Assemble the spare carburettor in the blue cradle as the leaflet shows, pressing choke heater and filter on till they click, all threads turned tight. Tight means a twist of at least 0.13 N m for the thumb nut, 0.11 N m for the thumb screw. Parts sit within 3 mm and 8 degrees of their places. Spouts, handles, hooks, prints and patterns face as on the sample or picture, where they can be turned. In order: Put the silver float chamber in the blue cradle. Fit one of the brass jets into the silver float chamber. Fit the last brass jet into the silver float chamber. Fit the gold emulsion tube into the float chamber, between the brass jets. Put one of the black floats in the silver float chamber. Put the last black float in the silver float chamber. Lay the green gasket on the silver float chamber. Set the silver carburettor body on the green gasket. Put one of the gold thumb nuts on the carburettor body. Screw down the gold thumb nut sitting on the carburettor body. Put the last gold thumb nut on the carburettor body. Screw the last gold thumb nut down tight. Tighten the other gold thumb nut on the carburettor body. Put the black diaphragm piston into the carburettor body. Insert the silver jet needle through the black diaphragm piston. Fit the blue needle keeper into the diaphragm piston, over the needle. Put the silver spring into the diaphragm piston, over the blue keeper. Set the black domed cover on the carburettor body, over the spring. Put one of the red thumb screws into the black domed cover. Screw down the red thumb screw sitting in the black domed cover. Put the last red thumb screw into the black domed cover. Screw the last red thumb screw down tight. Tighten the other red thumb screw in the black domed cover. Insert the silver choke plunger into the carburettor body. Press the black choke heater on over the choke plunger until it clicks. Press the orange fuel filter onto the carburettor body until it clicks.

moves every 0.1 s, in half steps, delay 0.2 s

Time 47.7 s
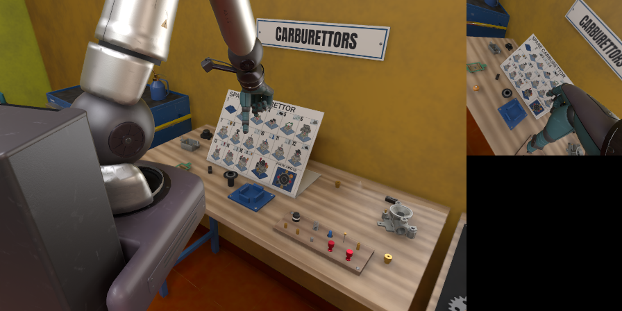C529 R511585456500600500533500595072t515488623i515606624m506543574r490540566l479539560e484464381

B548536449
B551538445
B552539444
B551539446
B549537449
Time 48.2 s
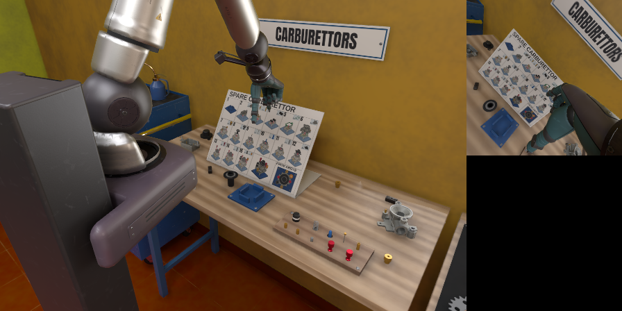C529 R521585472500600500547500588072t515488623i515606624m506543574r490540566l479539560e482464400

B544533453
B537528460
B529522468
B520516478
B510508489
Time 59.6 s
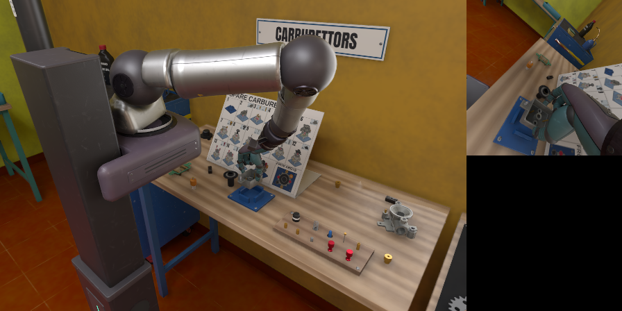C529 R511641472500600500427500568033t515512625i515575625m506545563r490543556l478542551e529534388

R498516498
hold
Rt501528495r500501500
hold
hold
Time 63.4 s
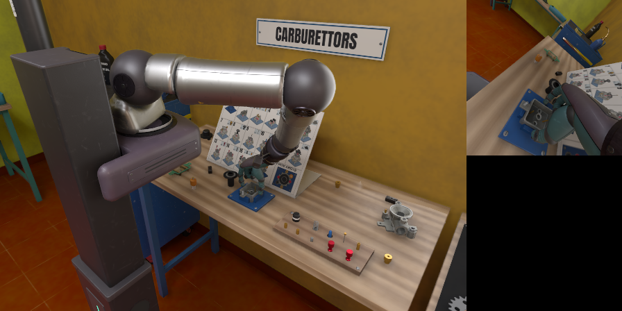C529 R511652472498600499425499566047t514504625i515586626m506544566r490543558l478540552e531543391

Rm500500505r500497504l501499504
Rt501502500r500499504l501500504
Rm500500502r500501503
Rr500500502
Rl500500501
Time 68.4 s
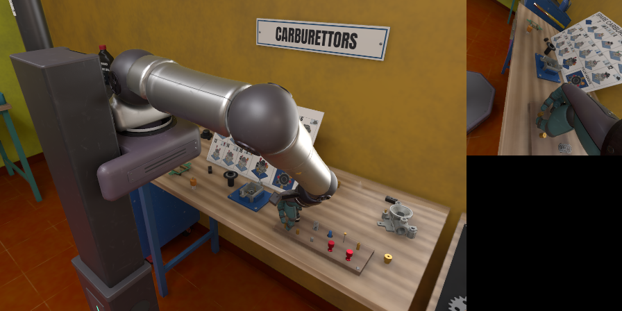C529 R535655429500600500468500595007t515531624i515562625m506544574r490540566l478539560e508542355

Rt500504500i500496500
Ri500496500
Rt501500500i500499500
Rt501504498i501495498m500500499r500500499l501500499
R498500500t501505498m500500497r500500497l501500497
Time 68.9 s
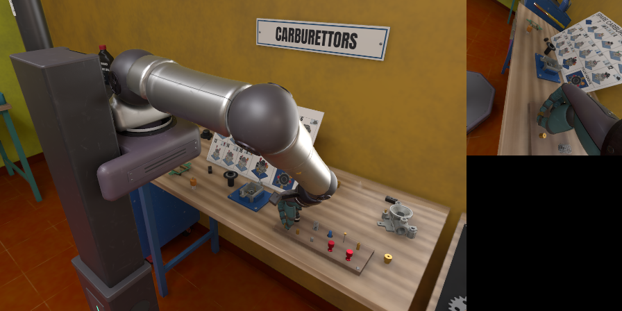C529 R534655429500600500468500595000t515536625i516557626m506544574r490540566l478539560e508542355

Rt500507498i501494498
Rt500506499m500500497r500500497l500500497
Rm500500497r500500497l500500498
Rm500500497l500500498
Rm500500497r500501498l500501498
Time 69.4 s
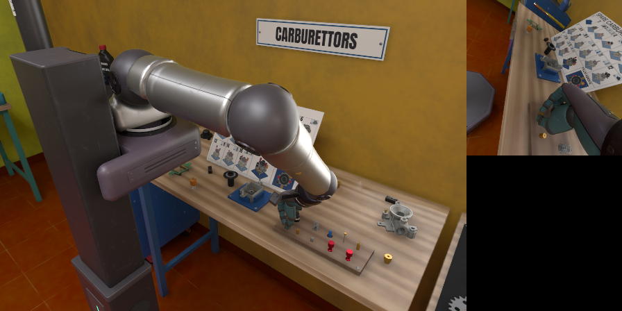C529 R534655429500600500468500595000t515536624i516556625m506544571r490540562l479539556e508542355

hold
R498498500
R498486500500502500500
R495472505500506500500
R490466519500516500500
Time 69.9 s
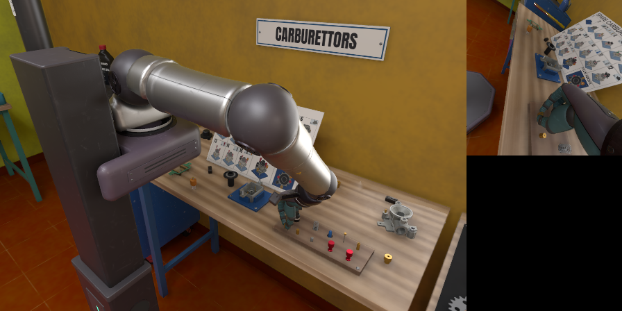C529 R534655429500600500468500595000t515536624i516556625m507544567r490541560l478540554e508542354

R481468535500526500500
R476474548500536500500
R471478557500540500500
R466480563500544500500
R467482564500544500500
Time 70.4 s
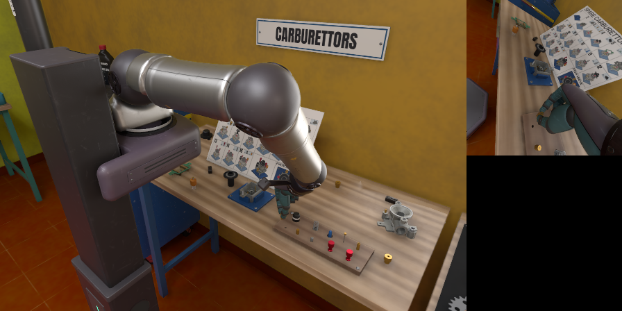C529 R532649435500600500484500599000t515536624i516556625m507544567r490541560l478540554e508535355

R467484564500544498500
R467486564502544498500
R467486564502544500500
R467486564500544500500
R467486564500544500500
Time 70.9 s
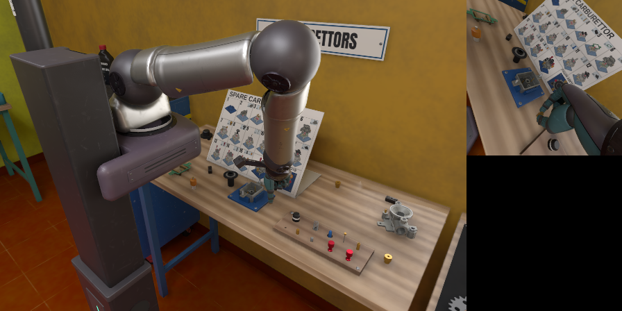C529 R524645451500600500521500598000t515536624i516556625m507544567r490541560l478540554e519522372

R466488563500544498500
R468492562500544498500
R470496558500542498500
R475504546500536500500
R482514530500530500500
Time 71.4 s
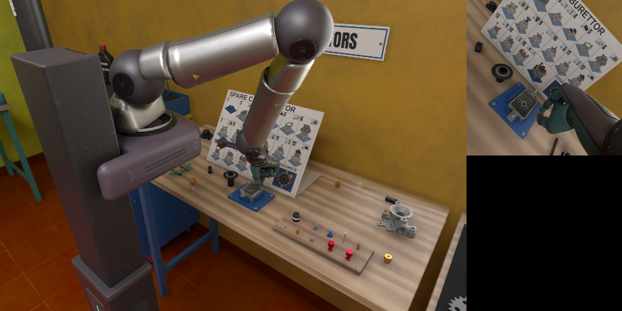C529 R517643465500600500552500585000t515536624i516556625m507544567r490541560l478540554e529519395

R489520517500522500500
R493524506500514498500
R496524501
R498522500
R500514500500502500500
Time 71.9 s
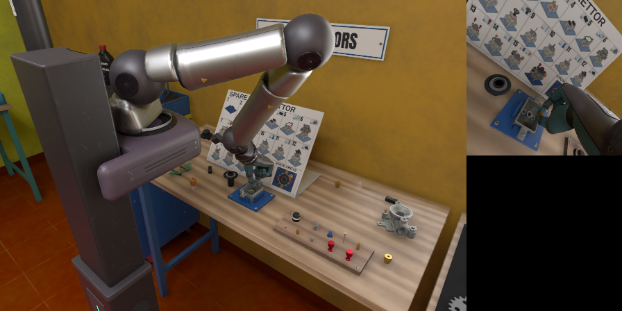C529 R515647469500600500565500576000t515536624i516556625m507544567r490541560l478540554e532527403

hold
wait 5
R497498497
hold
hold
hold
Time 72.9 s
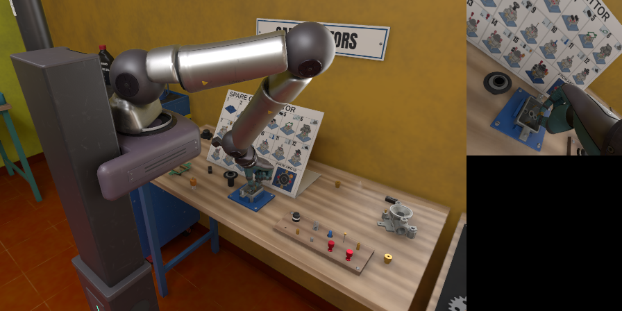C529 R515649469500600500566500575000t515536624i516556625m507544567r490541560l478540554e533529403

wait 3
R500502498500498500500
R500506498500496502500
R500508498502494502500
R500510498502494502500
R500510498
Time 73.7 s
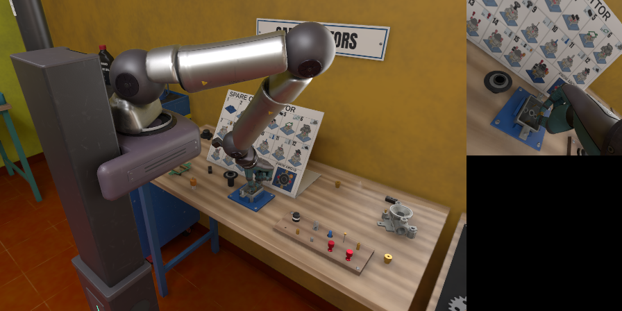C529 R515650469499600500565500576000t515536624i516556625m507544567r490541560l478540554e533529402

R500510498
R498510498
R498510498
R498508498
hold
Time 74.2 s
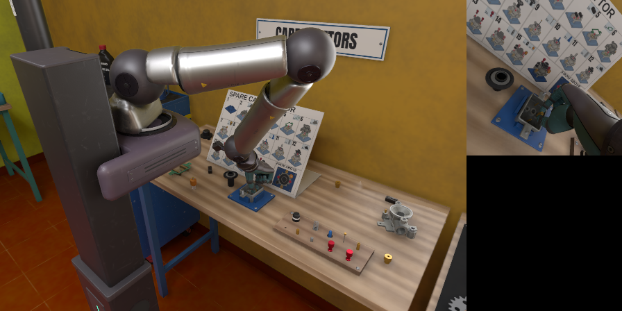C529 R515652469499600501563500577000t515536624i516557625m507544567r490541560l478540554e533531401

hold
hold
Rt500504499i501496499m500500499r500501499
Rt500501500i500499500r500500499
Rt500499500i500501500m500500501r500499500
Rt500497500i499503500m500500501r500500501
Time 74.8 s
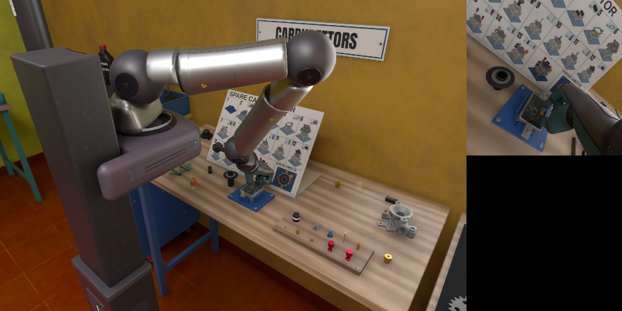C529 R515653469499600501563500577000t515536624i516557626m507544567r490542559l478540554e533532402

Rt500496500i500503500
hold
hold
hold
hold
Rt499499500
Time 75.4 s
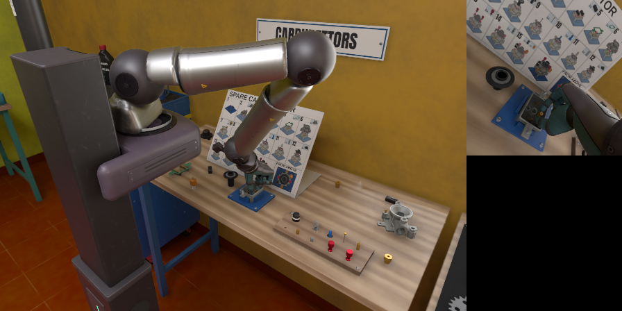C529 R515653469499600501563500577005t515532624i516560626m507544568r490541560l478540554e533532402

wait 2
R498480500t499498500i499501500e496484493
R501464494e491466488
R518454468
R535460435t500500499m500500501r500499501l500500501
R550470409500502500500t500501500i500501500m500500502r500500502l500500502
R559480395r500500503e446454393
R562486390500502498500m500500502r500500503l500500502e439464388
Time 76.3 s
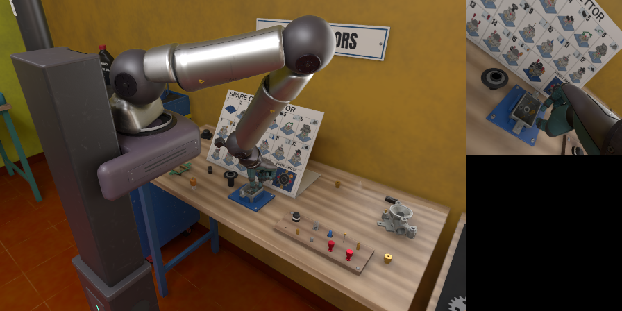C529 R519646462499600501563500577007t515531624i515561626m507544568r490541561l478540554e528521391

R563488386m500500502e431476388
R562490388498502498500m500500502r500500502l500500502e431480398
R559494393m500500502
R551498407m499500502r500500502
R543504423500502500500r500499501l500500501
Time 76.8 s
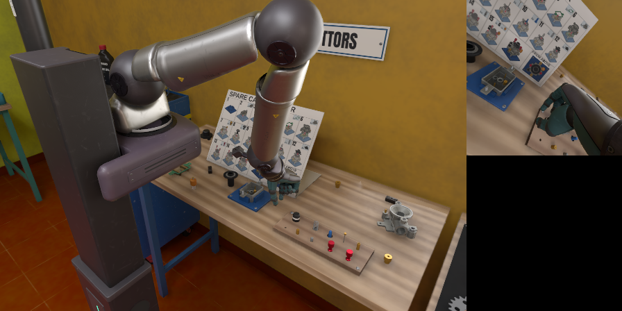C529 R533643438500600500564500576007t515531624i515562626m507544571r490541564l478540557e514516368

R533508444m500500502
R522512458l501499501
R513516477l501499501
R506516489
R501512496
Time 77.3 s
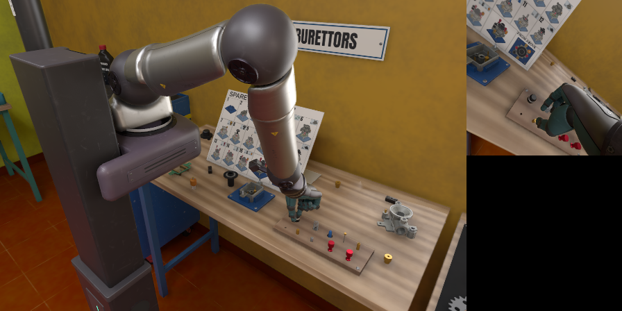C529 R542645423500600500565500576007t515531624i515562626m506544574r490540566l479540559e505520357

hold
R498502500
hold
hold
hold
hold
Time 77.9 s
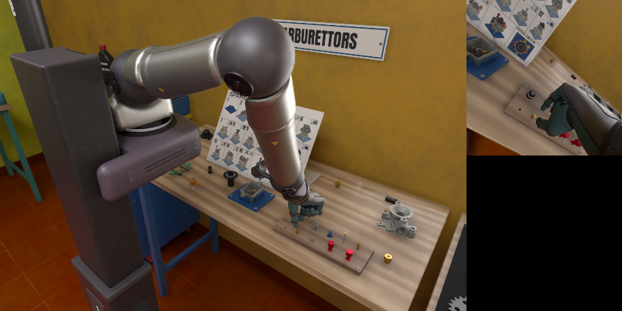C529 R542647422500600500565500576007t515531624i515562626m506544574r490540566l479539559e506521356

R498498502
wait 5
R498518500
R498536500498502498500
R496548501
R498544502
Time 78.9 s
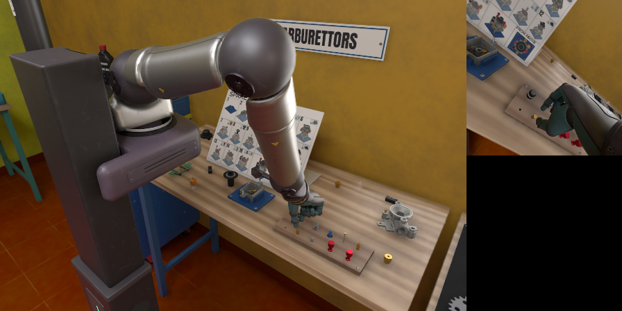C529 R542649422500600500565500576007t515531624i515562626m506544574r490540566l479539559e507524356

R498528500500500500500
hold
R498502500
Rt500505500i500494500
hold
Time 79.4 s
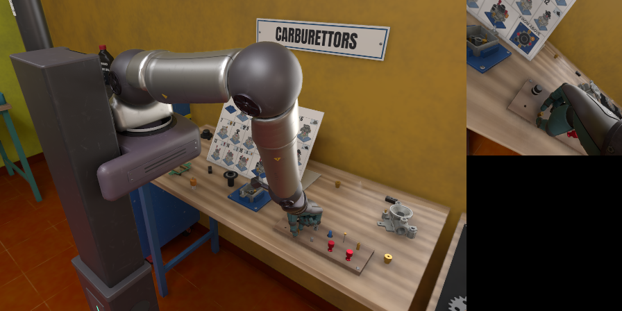C529 R542655423500600500566500575007t515531624i515562626m506544574r490540566l479539559e509529357

Rt500505500i501493500
Rt500505500i501493500
Rt501503499i501495498
Rt501506498i501493497m500500497r500500498l500500498
Ri501494497r500500497
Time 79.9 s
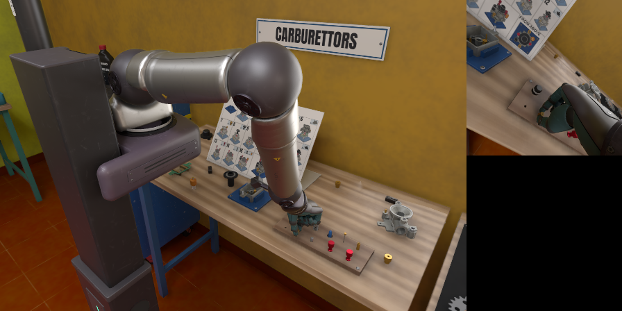C529 R542655423500600500566500575000t515535625i516556626m506544574r490540566l479539559e509529357

Rt500509497i501492498m500500497l500500497
Rt500508498m500500497r500500497
Rm500500497r500500497l500500498
hold
Rm500500497r499501498l500501498
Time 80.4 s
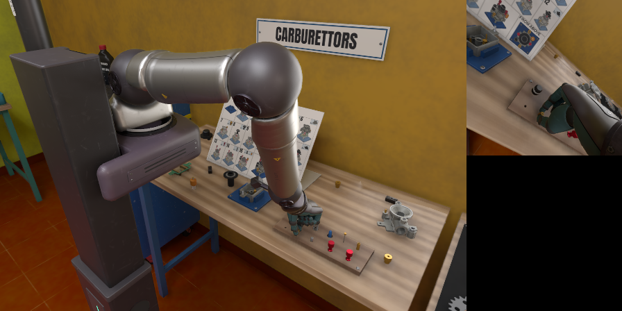C529 R542655423500600500566500575000t515536624i516556626m507544570r491540562l479539556e509529357

R498496500
R498482500
R495464505
R483448524
R468440550
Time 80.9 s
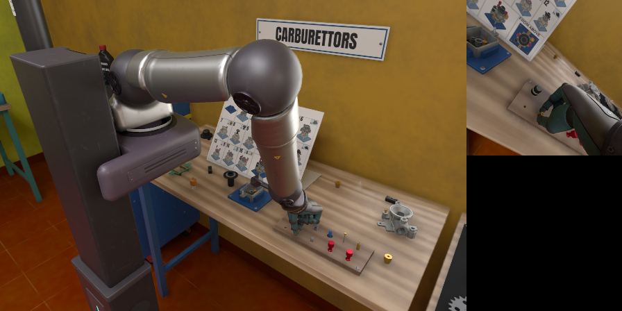C529 R542653423500600500566500575000t515536625i516556626m507544566r490541560l478540554e508526357

R449450578
R437464598e554460587
R430480609
R428488612
R426492612
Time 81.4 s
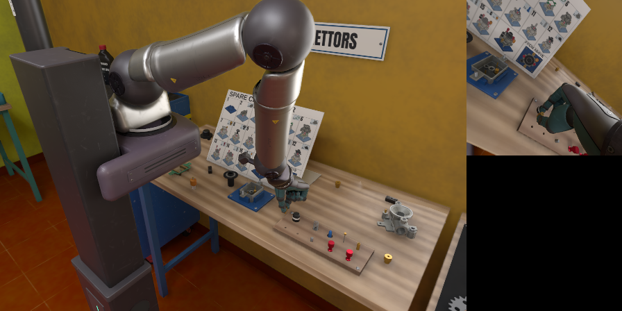C529 R532643439500600500566500575000t515536625i516556626m507544566r490541560l478540554e517515372

R426494612e560520616
R428496612e554530615
R429498607
R436504594
R449512575
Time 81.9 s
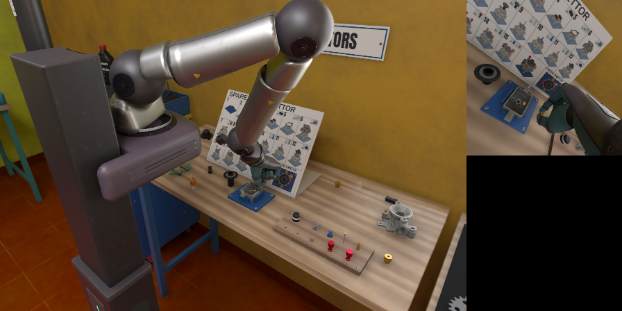C529 R516642464500600499566500575000t515536625i516556626m507544566r490541560l478540554e530520398

R469524548
R484532522
R495532505
R498526498e505534495
R500516498e503522493
